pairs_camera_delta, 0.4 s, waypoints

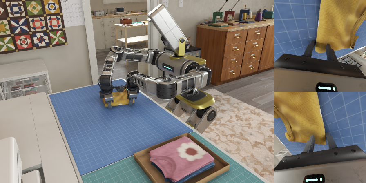R -175 73 1312, -2 64 76, 26 74 -62, 39. L -47 55 1341, -14 66 74, -21 -75 63, 40. Base. Camera 1395, -3 -91 -42

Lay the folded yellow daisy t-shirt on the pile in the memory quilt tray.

R: position x=+0 y=+0 z=+3 rotation rx=+0.1 ry=-0.2 rz=+0.3 grip=-5 | L: position x=-1 y=-1 z=+4 rotation rx=-0.1 ry=+0.0 rz=+0.0 grip=-5 | base forward=+0 left=+0 turn_left=+0.0
